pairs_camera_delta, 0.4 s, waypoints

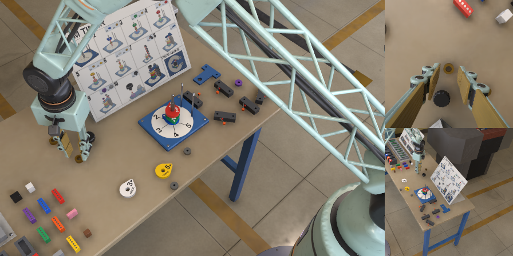R -351 68 1183, -5 59 80, -98 -18 7, 40. Camera 1860, 5 -59 -80

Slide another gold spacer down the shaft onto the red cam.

position x=-1 y=+16 z=+21 rotation rx=+0.0 ry=-0.1 rz=+0.0
